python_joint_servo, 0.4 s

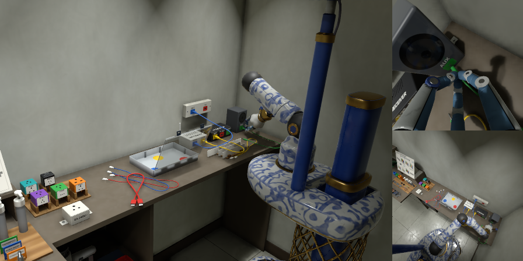R joints 3 67 -51 99 -52 -57 -136, 615 -326 841, 73 -10 -67, -67 -27 -69, 0, tips 0 -6 148, 7 4 148, -6 4 148. Torso joints 532. Base. Camera -658 1169 1556, 71 -61 -36, -64 -77 5
arm.servo_j([0.048, 1.168, -0.892, 1.730, -0.914, -0.991, -2.377])
arm.gripper.move(0.000)
arm.move_thumb(0.000, -0.006, 0.148)
arm.move_index(0.007, 0.004, 0.148)
arm.move_middle(-0.006, 0.004, 0.148)
torso.move(0.532)
base.move(0.000, 0.000, 0.000)

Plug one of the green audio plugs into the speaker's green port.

arm.servo_j([0.089, 1.194, -0.846, 1.771, -0.746, -1.112, -2.515])
arm.move_thumb(0.000, 0.002, 0.143)
arm.move_index(-0.004, -0.002, 0.142)
arm.move_middle(0.005, -0.003, 0.141)
